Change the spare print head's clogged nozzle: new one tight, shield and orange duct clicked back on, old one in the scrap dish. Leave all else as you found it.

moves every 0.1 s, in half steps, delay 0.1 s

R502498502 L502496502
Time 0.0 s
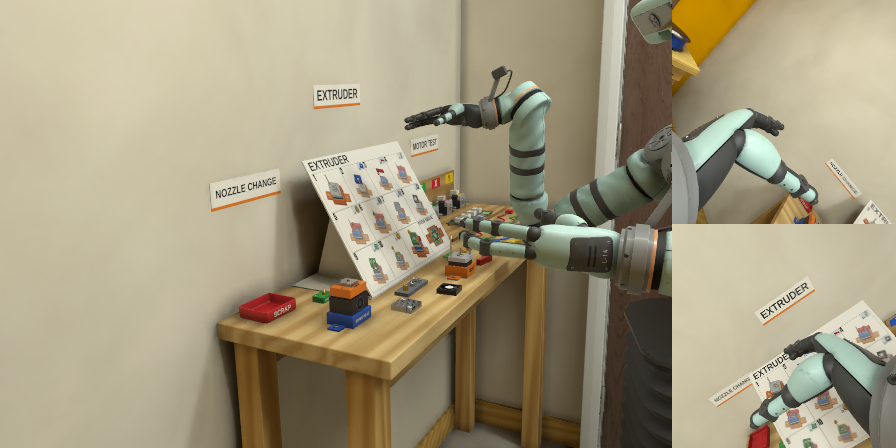C513 R542525553412519456455504589080t513490603i518589604m503590605e608585571 L544543408456491589590498544081t513510603i518411604m503411605e645578352

E490503
R504496502 E465511
E432521
E404530
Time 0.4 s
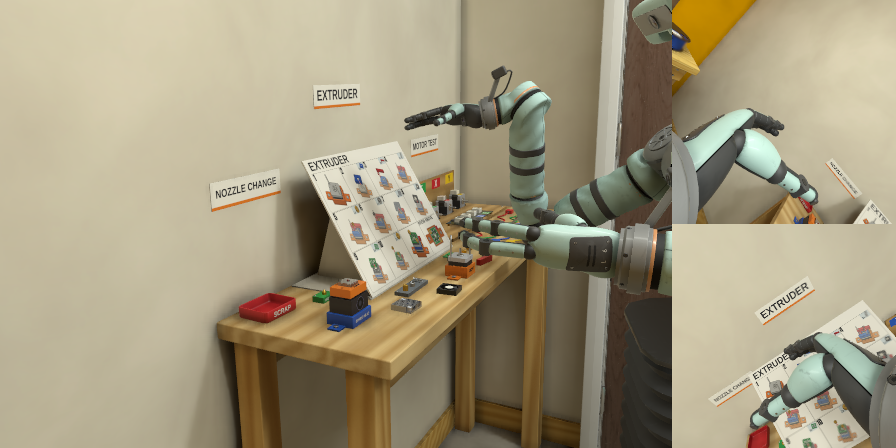C513 R542525553412519456455504589080t513490603i518589604m503590605e608585571 L544542408456491589590498544081t513510603i518411604m503411605e645578352

E390534
E395532
E418525
hold
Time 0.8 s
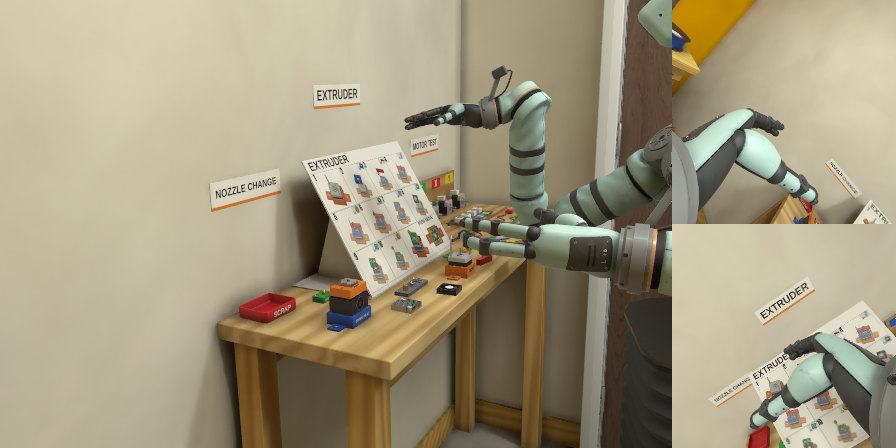C513 R542525553412519456455504589080t513490603i518589604m503590605e608585571 L544542408456491589590498544081t513510603i518411604m503411605e645578352

hold
hold
hold
hold
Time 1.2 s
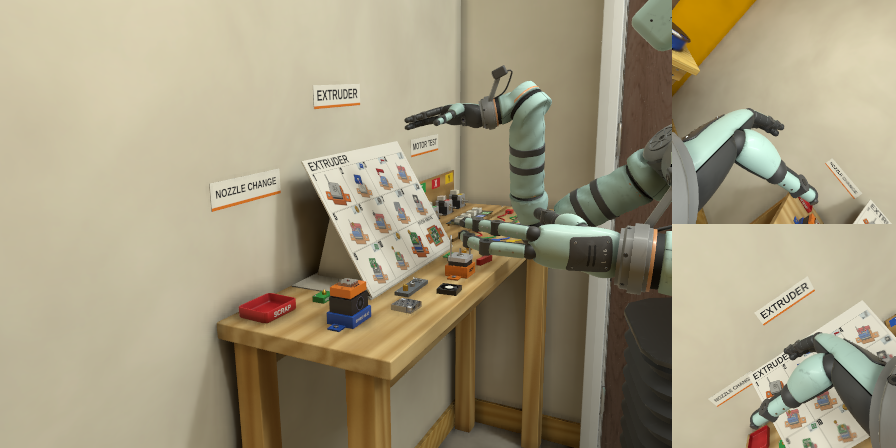C513 R542525553412519456455504589080t513490603i518589604m503590605e608585571 L544542408456491589590498544081t513510603i518411604m503411605e645578352

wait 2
R503498503
R500508520504502496500
R499528557513508485500
R503550603520512472500e539508537
R515574650529514458500e557510550 L504496501
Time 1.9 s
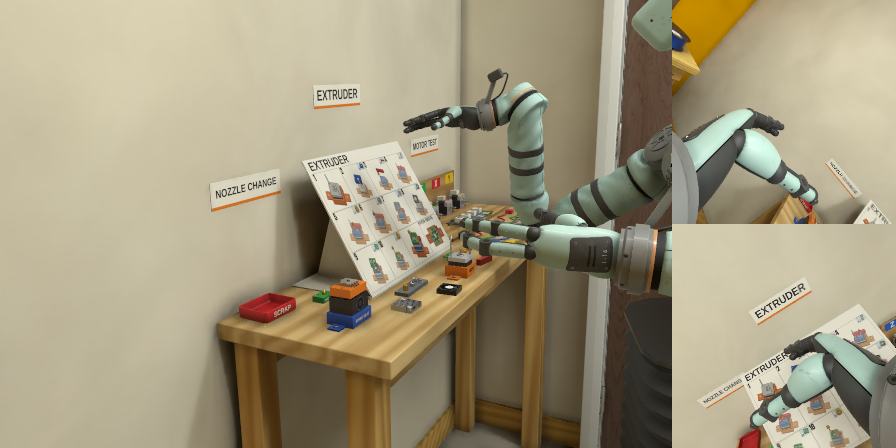C513 R541528559412526459458502591080t513490603i518589604m503590605e610586574 L544543408456491589590498544081t513510603i518411604m503411605e645578352

R542590691537514447500e580506565
R578596720539512437500e601496575
R623588732538506430500e616482579
R667570731536498428500e628468574
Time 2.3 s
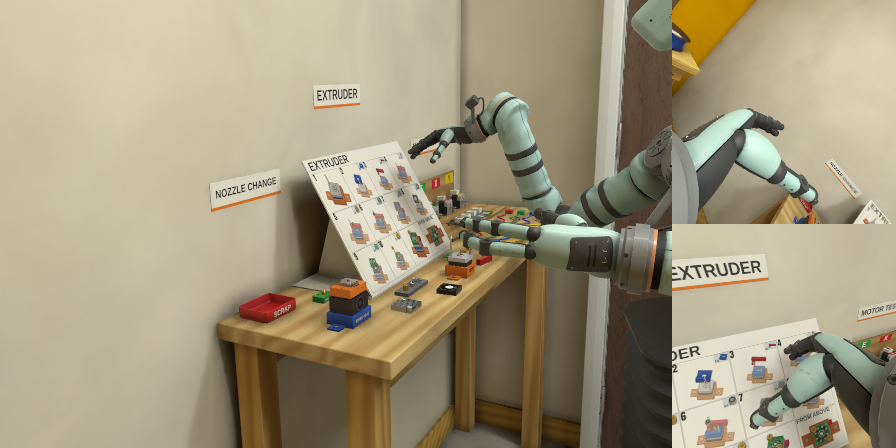C513 R553552607432571482465491593080t513490603i518589604m503590605e634585593 L544542408456491589590498544081t513510603i518411604m503411605e645577352

R701544714532488430500
R721520684525478434500e635434555
R722502647516470442500e630424541
R707488611508462453500e617416525
